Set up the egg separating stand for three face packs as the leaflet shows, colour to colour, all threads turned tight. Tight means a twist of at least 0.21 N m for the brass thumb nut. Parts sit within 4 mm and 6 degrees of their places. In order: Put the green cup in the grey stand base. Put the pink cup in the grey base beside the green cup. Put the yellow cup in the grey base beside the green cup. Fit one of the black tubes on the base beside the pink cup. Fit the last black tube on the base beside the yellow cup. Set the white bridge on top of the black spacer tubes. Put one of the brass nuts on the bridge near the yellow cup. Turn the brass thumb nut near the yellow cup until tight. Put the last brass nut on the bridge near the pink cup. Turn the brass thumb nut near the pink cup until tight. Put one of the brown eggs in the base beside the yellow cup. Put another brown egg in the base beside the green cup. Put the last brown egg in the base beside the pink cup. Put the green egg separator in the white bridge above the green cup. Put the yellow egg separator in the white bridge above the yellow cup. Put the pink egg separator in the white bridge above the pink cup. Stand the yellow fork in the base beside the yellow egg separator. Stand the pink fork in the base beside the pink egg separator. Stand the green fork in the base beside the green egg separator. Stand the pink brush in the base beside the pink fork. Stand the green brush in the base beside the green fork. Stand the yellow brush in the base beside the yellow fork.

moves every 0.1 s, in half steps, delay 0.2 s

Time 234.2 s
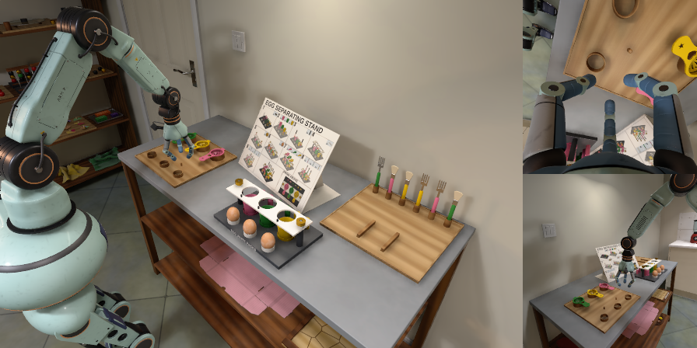C534 R412668546503600509572491568047t500469646i527515646m473516647e380542490

R458512596
R458512596498500502500
R460512596496500502500
R464512597496500502500
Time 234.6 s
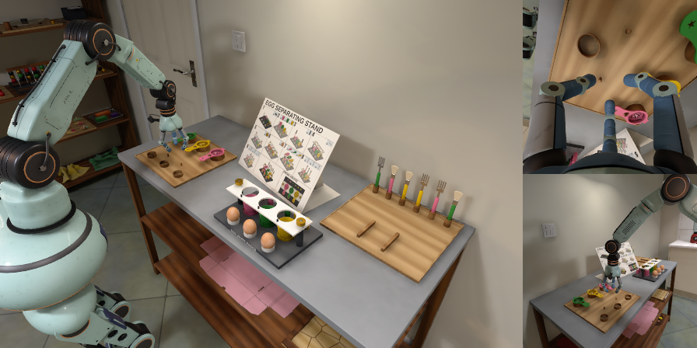C534 R402670567502600505572495569047t500469646i527515646m473516647e376552502

R468514599496500500500
R478514594498500500500
R485512584498500502500
R495508559
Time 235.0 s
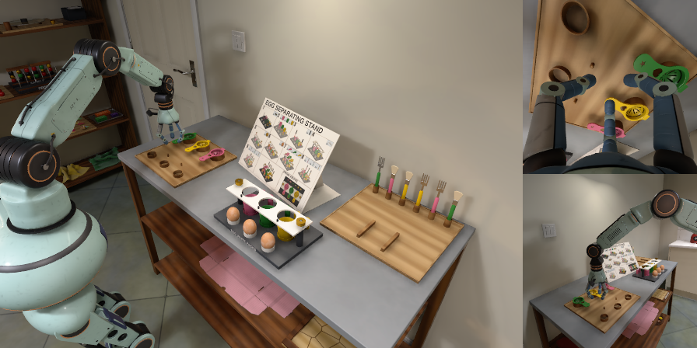C534 R394673587501600501572498569047t500469646i527515646m473516647e372568514

R503504536
R505500518
hold
R502500502
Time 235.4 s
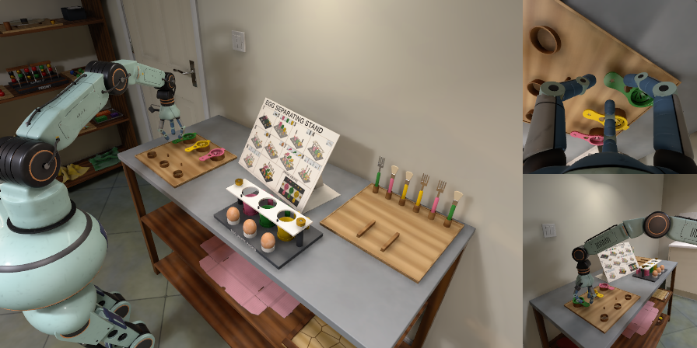C534 R392675601500600500572500569047t500469646i527515646m473516647e371585521

hold
hold
R502506500
R502516500500498498500
R502528500
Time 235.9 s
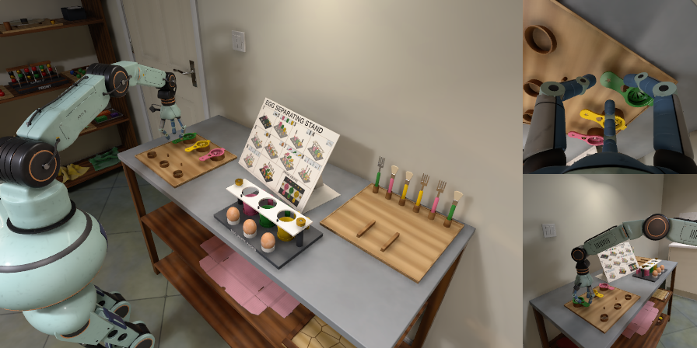C534 R392675601500600500572500569047t500469646i527515646m473516647e371586521

R500534500t500503500i497499500m502499499
R502530500t500503499i496498499m506497498
R502520500t500502500i498499500m502499499
R500512500t500504499i495497498m506496498
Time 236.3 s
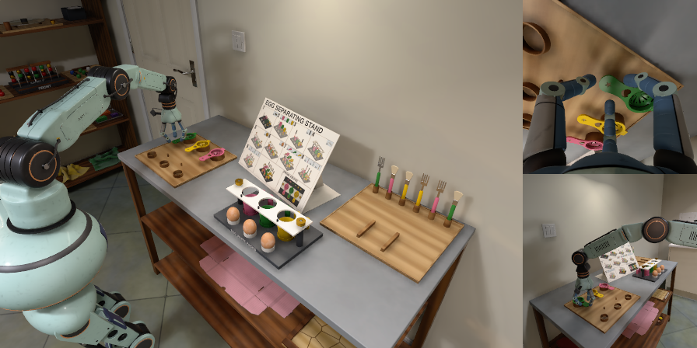C534 R393680601501600500572499570046t500469646i527515646m473516647e371589522

Rt500499501i501501501m499501501
Rt500503499i495497499m505497499
Rt500503500i499499501m501499501
Rt500504501i497498501m503498501
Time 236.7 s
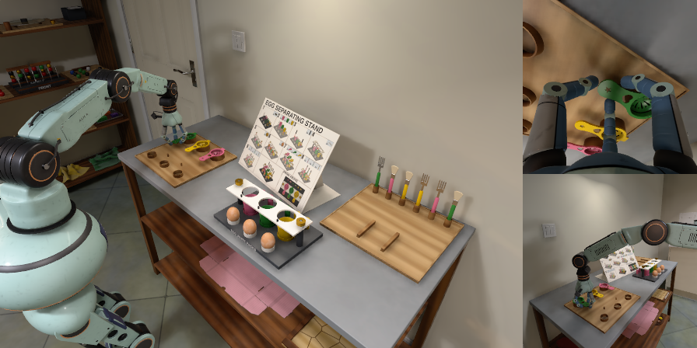C534 R393683601501600500572499570037t500473646i523513645m478513645e371591522

Rt500503501i502501501m498501501
Rt500501500i497498499m503498499
Rt500505497i490495495m510495495
Rt500513495i482490492m518490492
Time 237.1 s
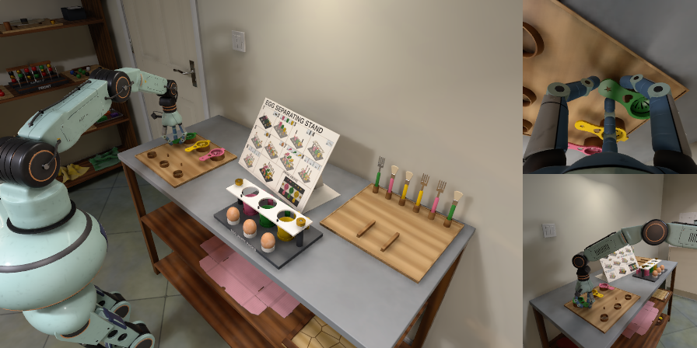C534 R393683601501600500572499570034t500475647i522513647m479512647e371591522

Rt500513495
hold
Rt500509496i483493493m517493493
hold
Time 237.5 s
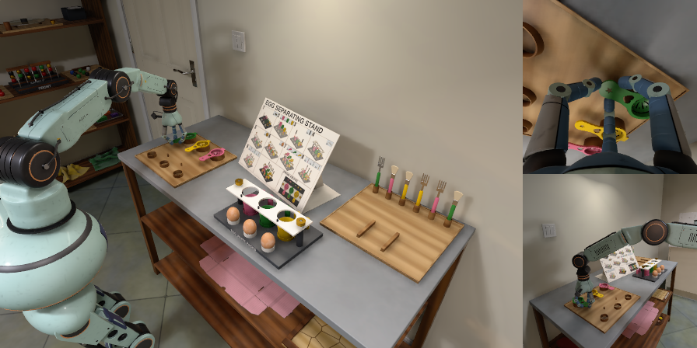C534 R393683601501600500572499570027t500479645i521510645m481509645e371591522

Rm517493492
R500498500
R500486500
R500474500
R503466494
R509464485i482493492m518494492
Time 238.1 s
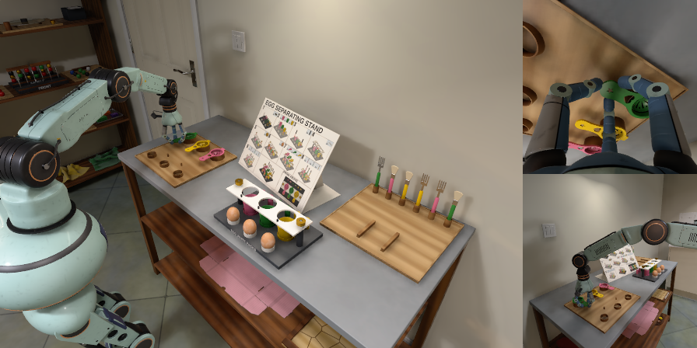C534 R393682601501600500572499570027t500480645i521510646m481509646e371590522

R523468462
R537478437
R549482418
R555482411
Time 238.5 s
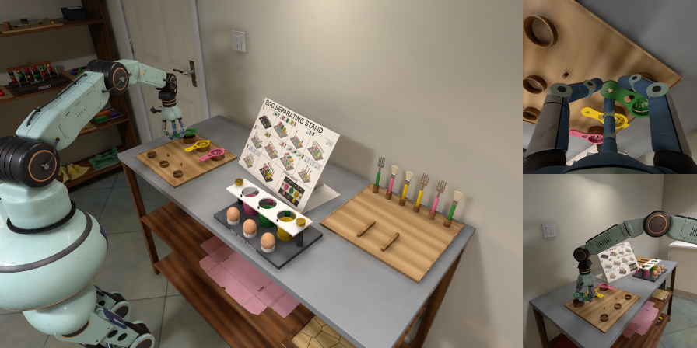C534 R395675598501600501572499570027t500480645i521510646m481510646e372581519

R557482407t500508497i481494492
R557484407
R557484409
R555484409
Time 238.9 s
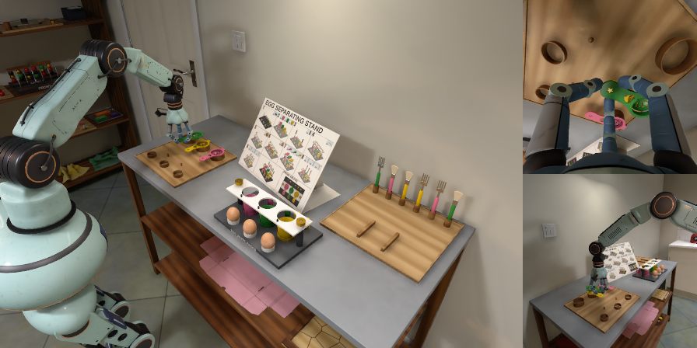C534 R407671579501600501572499570027t500480645i521510646m481510646e379564509

R557484407
R557484407
R557482409i481494492m519495492
R555482409498502500500
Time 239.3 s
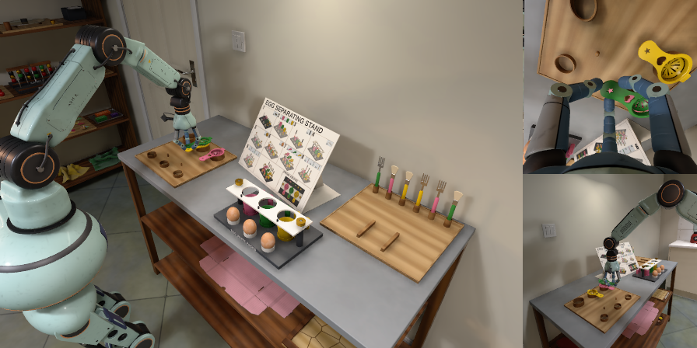C534 R419668559501600501572499570027t500480645i521511646m481510646e384553498

R555484409
R557484409
R557484409
R555484409
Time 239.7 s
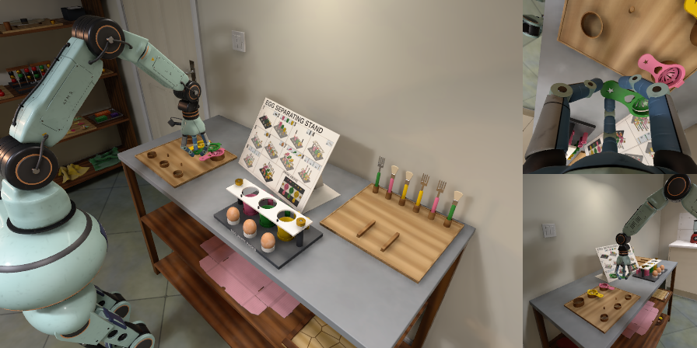C534 R431664539501600501572499569027t500480645i521511646m481511646e389546487

R555484407t500506498i480495492m519494491
R555484409
R557484409
R557484409i480494491
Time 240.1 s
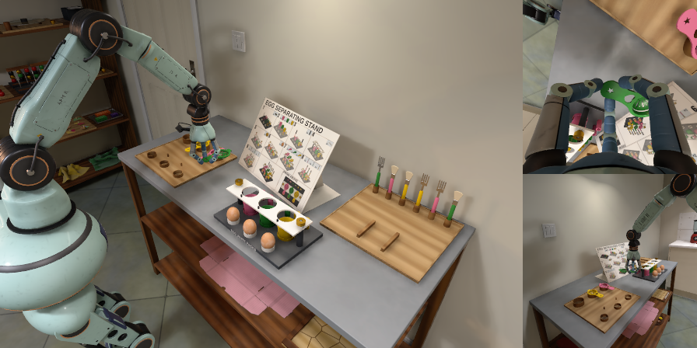C534 R443661519501600501572499569027t500480645i521511646m481511646e394541476

R555484409
R555484409
R557484407
R557488409
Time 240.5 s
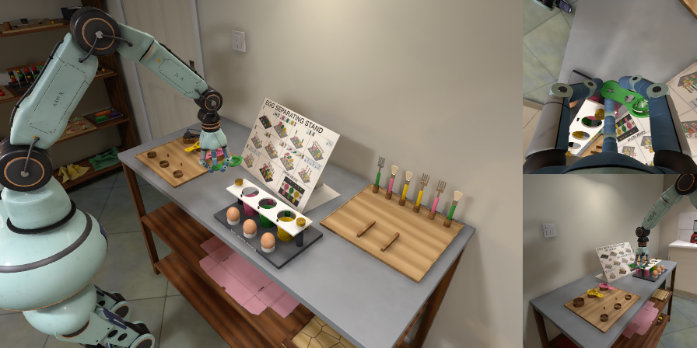C534 R456657499501600500572499569027t500480645i521512646m481511646e398539467

R555496409500502500500t500505498
R555506407
R557514407
R557518409498500500500
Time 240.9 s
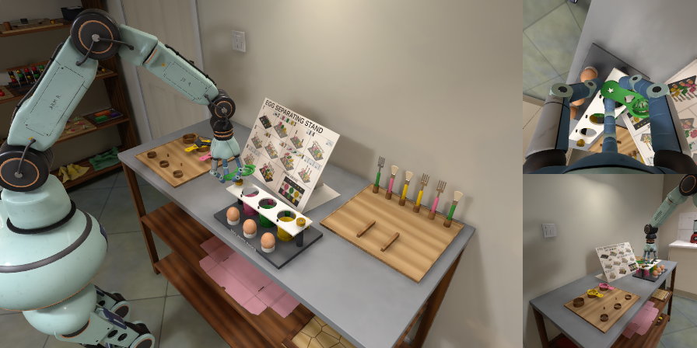C534 R468655479500600501573499569027t500480645i521512646m481511646e403539458

R553516415
R546514424
R534510445m520495491
R521508466
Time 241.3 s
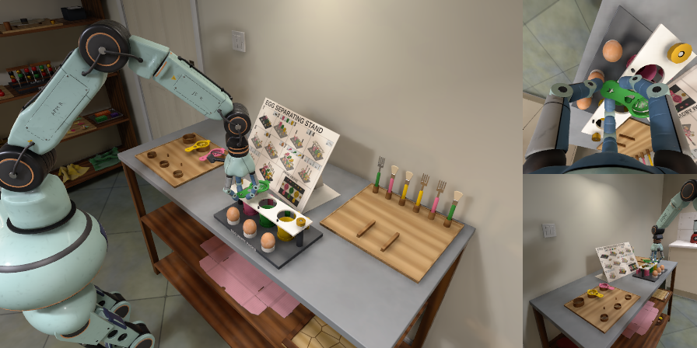C534 R480658460500600500573500569028t500480645i521512646m481511646e411544449

R509504485
R502500496t500504498
hold
R500500500
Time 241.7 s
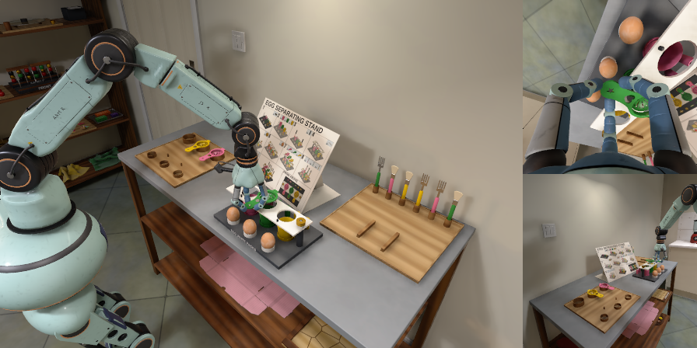C534 R485660451500600500573500569028t500480645i521512646m481511646e415547446

hold
R500506500504500498500
R500510500506500496500
R500514500504502496500
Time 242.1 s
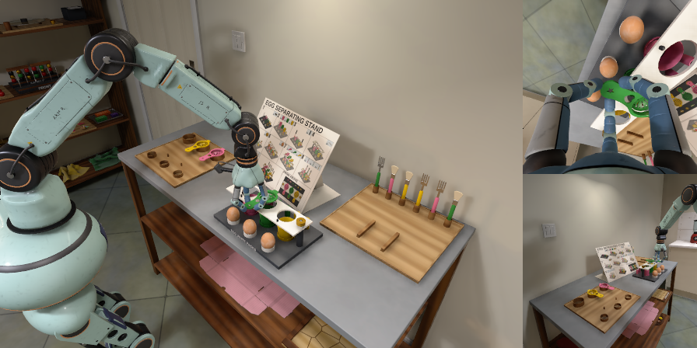C534 R485660451500600500573500569028t500480645i521512646m481511646e415547446

R500516500504500498500i479495491
R500520500
R500520500t500504499
R498518500
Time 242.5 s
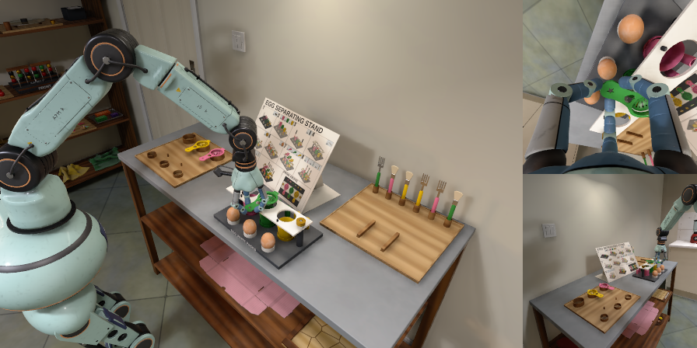C534 R486663451503600503573496568028t500480645i521512646m481511646e415548445

R498514500i479495490m520495490
R500508500
hold
Rt500504498
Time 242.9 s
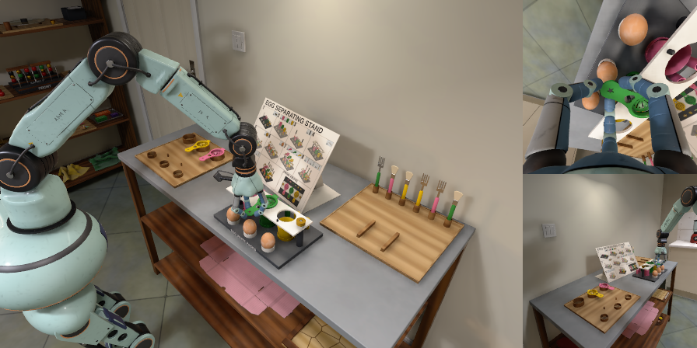C534 R485667451503600504573495568028t500480646i521512646m481511646e416549445

hold
Rt500503499i485495494m515495494
Rt500501500i494499498m505499498
Rt500499500i501501500m499501500
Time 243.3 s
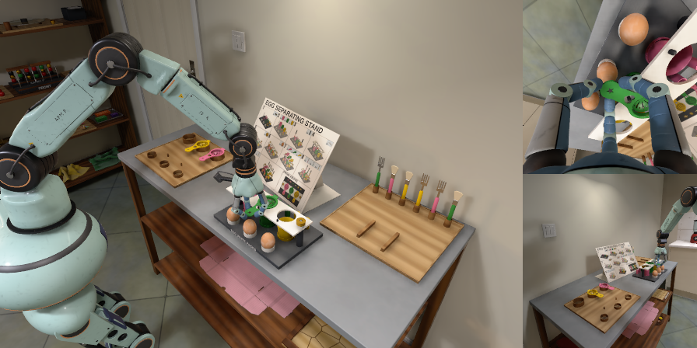C534 R485667451503600504573495568028t500480646i520512646m481511646e417550445

Rt500497500i503502500m498502500
Rt500495500i504503500m497503500
Ri503502500m497502500
Rt500496500
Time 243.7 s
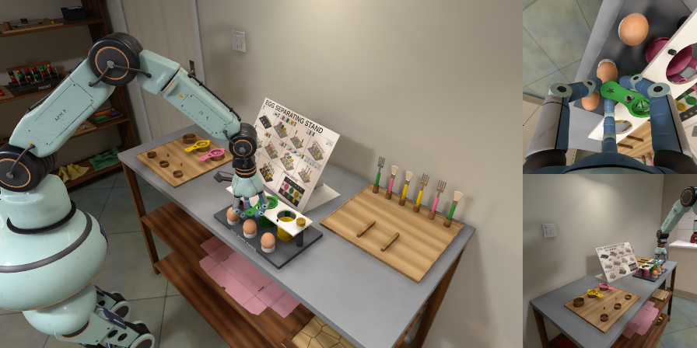C534 R485667451503600504573495568032t500478646i522512646m479512646e417550445

Rm498501500
Rt500498500
hold
hold
R500488500
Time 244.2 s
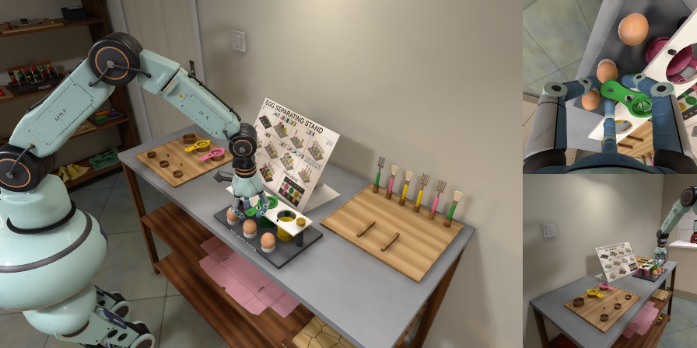C534 R485667451503600504573495568041t500472646i525514646m475514646e417550445

R498474502t500497500i502501500m497502500
R493464511
R488462523
R477468540
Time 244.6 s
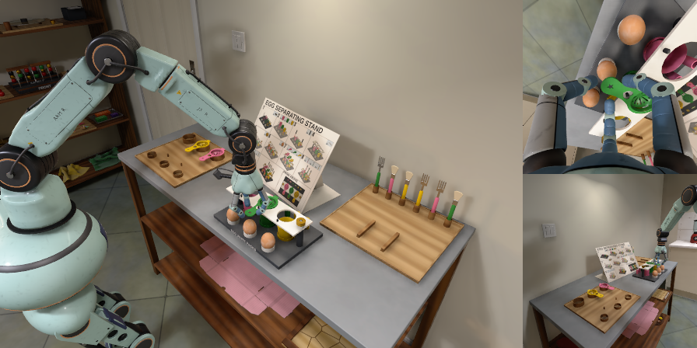C534 R485663452503600504573495568043t500470646i526515646m474515646e416548445

R469476557
R460484576
R451490588498500502500
R449492590
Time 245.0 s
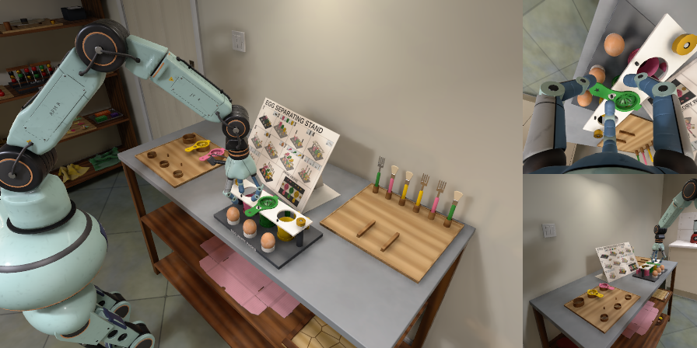C534 R480657462503600504573495568047t500469646i527515646m472516646e410543448

R447492593
R447494593
R449496592
R450504594500500502500
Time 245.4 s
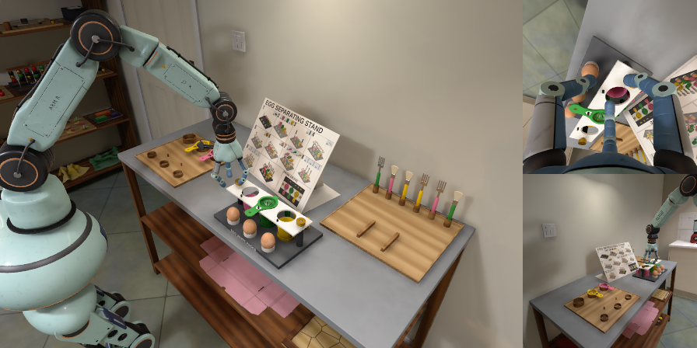C534 R468655481503600502573496568047t500469646i527515646m472516646e403539457

R449512592
R449518590
R449520592500498500500
R449520590
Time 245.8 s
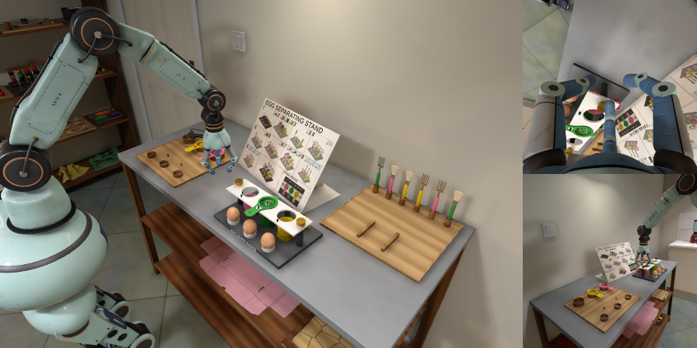C534 R457657502502600502573497568047t500469646i527515646m472516646e398539466

R449522592500500502500
R449522592500500502500
R449520590
R449520590
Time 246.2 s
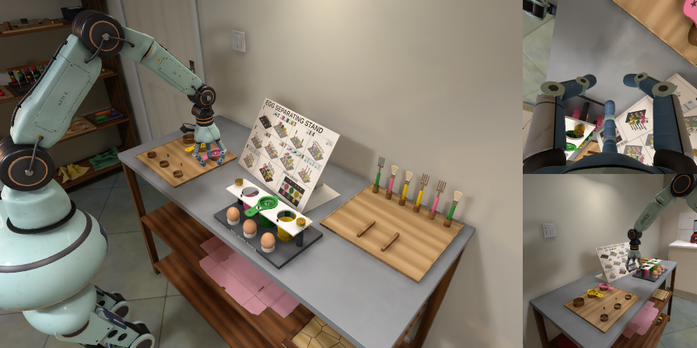C534 R446661521501600501573498569047t500469646i527515646m472516646e395542476

R449522590
R449522592500500500500
R449520592
R449520592500498502500
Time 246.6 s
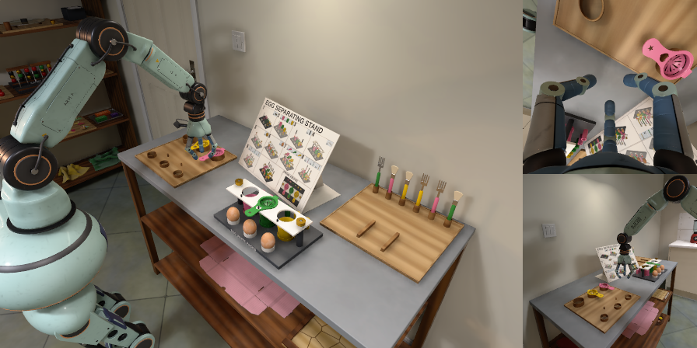C534 R434666541501600501572498569047t500469646i527515646m472516646e392547487

R449522590
R449522590
R451520590500500500500
R453520586
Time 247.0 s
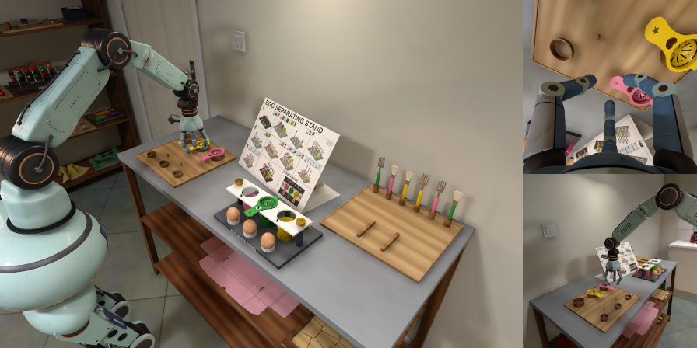C534 R423670561500600500572500570047t500469646i527515646m472516646e388556499

R458518576
R468512555
R481508534
R491504517
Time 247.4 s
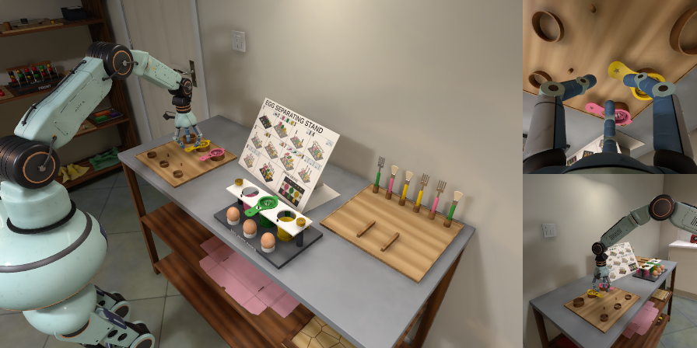C534 R413674579500600500572500569047t500469646i527515646m472516646e383567509

hold
hold
hold
hold
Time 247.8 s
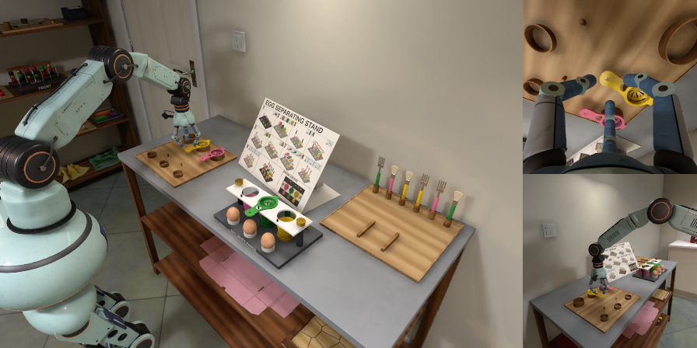C534 R411675582500600500572500569047t500469646i527515646m472516646e381571512

R502508498
R502516498
R500528498
R500536500t500503500i498499500m503498500
R500532500i495498499m504497499
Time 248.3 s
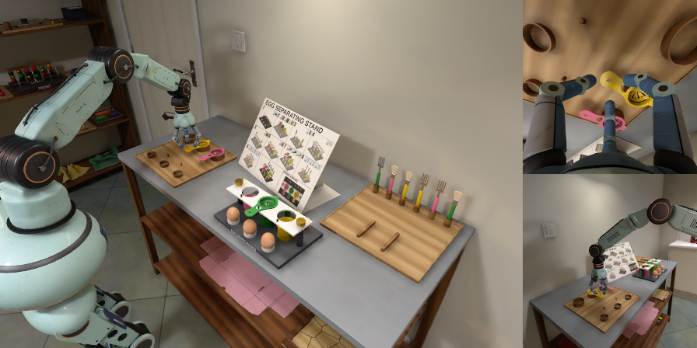C534 R412676581500600500572500569047t500469646i527515646m472516646e382571512

R500522500i498499500m503499500
R500510500t500504499i494497498m506497498
Rt500499500i501500500m499501500
Rt500499501m499500501
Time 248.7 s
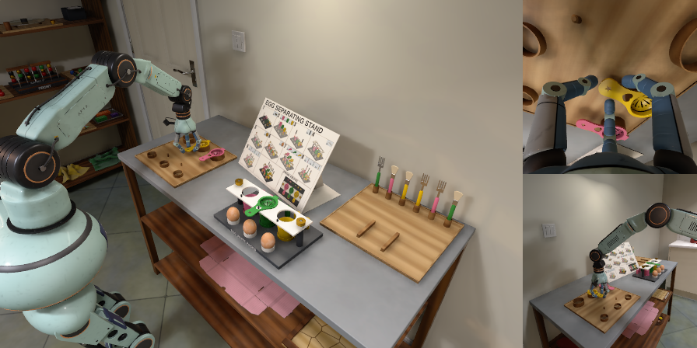C534 R412683581500600500572500569040t500472646i524514646m475514646e382575513

Rt500502501i498499501m502499501
Ri497499501m503498501
Rt500505500m504498500
Rt500505500i496498500m504498500
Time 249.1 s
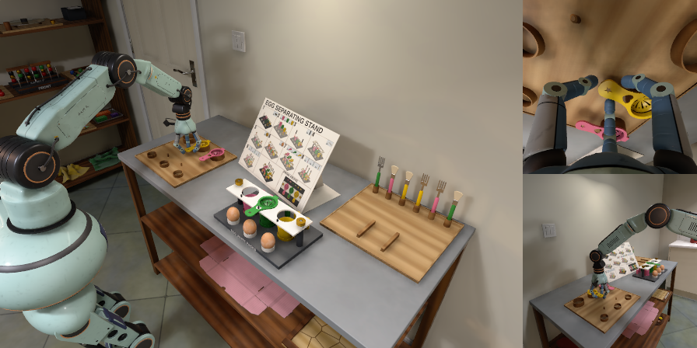C534 R412683581500600500572500569039t500472647i524514646m476514646e382575513

Rt500505500i500499500m501500500
Rt500503499i495497498m505497498
Rt500507497i489493495m511493495
Rt500510494i482491491m517490491
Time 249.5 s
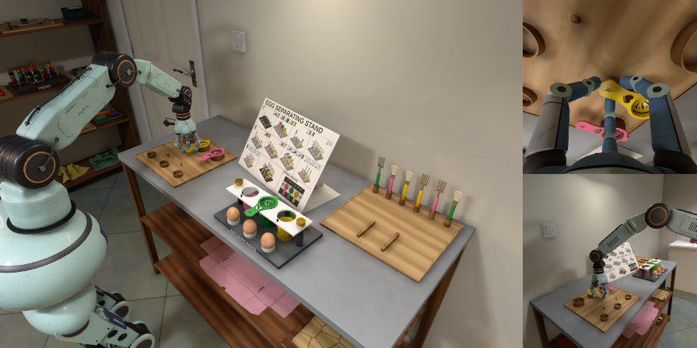C534 R412683581500600500572500569032t500477647i521513647m479513647e382575513

Rt500511495
Rm517492492
Rt500509496m517493492
hold
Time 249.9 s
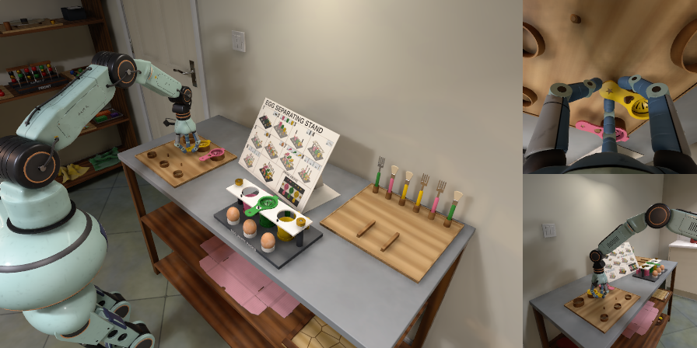C534 R412683581500600500572500569028t500479645i520511646m480510646e382575513

hold
R500488500
R500474498
R503464494
R509462487
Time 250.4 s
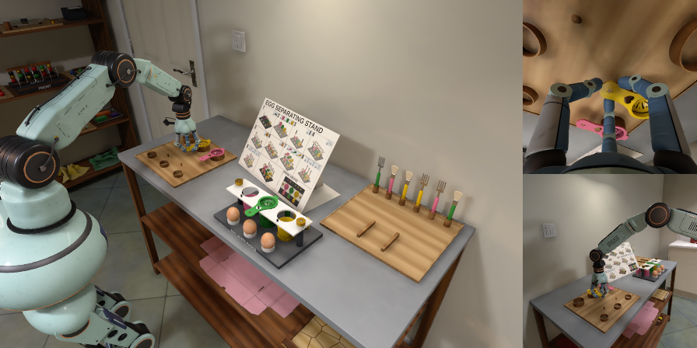C534 R412682581500600500572500569028t500480645i520511646m480510646e382575513

R521468466i483494492m518494492
R533478443
R544482426
R551480416
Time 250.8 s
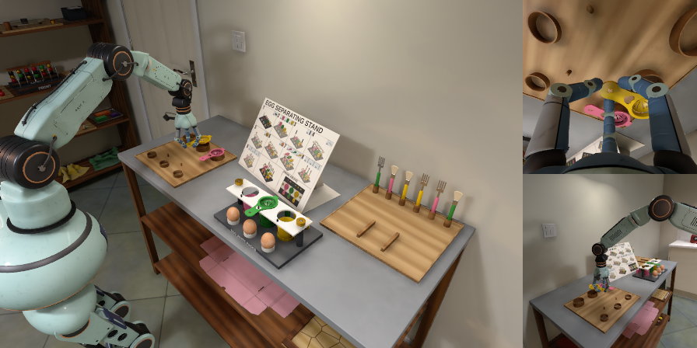C534 R415674576501600500572499570027t500480645i520511646m480511646e383568509

R553480411
R553480409
R553480409
R553480409
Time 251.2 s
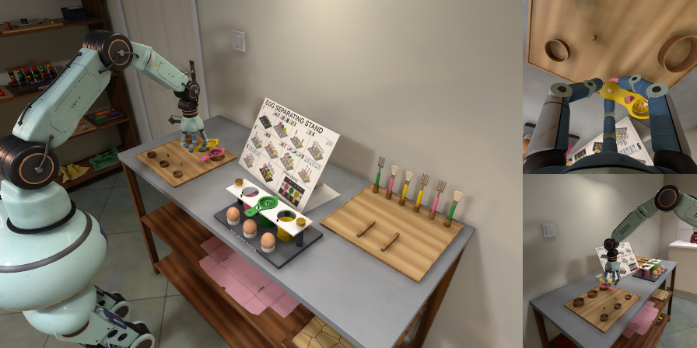C534 R426670558500600501572499570027t500480645i520511646m480511646e388558500

R553480411i482495492m518495492
R553480411
R553480411
R553482411
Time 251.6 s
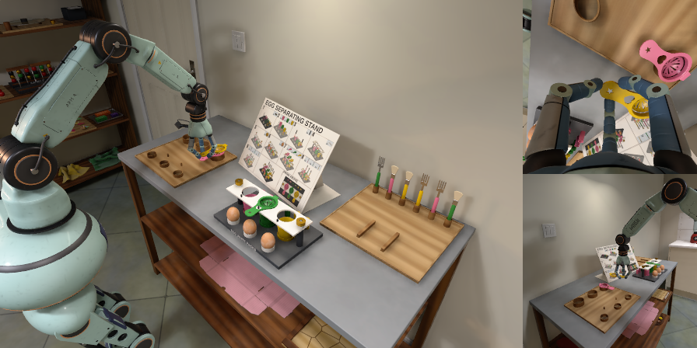C534 R438666538500600501572499570027t500480645i520511646m480511646e392549489

R553480409500502500500
R553480411
R553482411
R553482411498500500500t500507497m518495492
